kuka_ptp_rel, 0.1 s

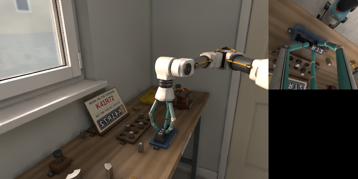R joints 98 59 -90 133 93 -88 -16, 472 -187 55, 1 6 -100, 0 100 6, 36, tips 0 -24 200, 21 12 200, -21 12 200. Torso joints 290. Base. Camera 211 502 499, 48 -81 -32, -87 -50 -4

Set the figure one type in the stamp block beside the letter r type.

PTP_REL {A1 0.59, A2 -1.79, A3 0.21, A4 -1.45, A5 -0.23, A6 -0.74, A7 3.20}
GRIP(37.1)
